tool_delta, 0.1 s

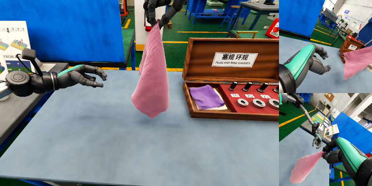R 43 89 332, -25 97 4, -96 -26 14, 0, tips 14 44 122, 23 53 124, 6 53 124, -11 43 56, -22 42 51. L -145 282 359, 92 39 -6, -6 1 -100, 29, tips 15 -25 125, 24 -68 125, 6 -69 125, -10 -40 66, -21 -39 60. Base. Head 4 36. Camera 444, -1 70 72, 100 1 0

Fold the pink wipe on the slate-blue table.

R501498500500505483500t503511496i499494498m499494498r500500500l501500500 L500500500t500501499i500500500m500500500r500500499l500500500 B500500500
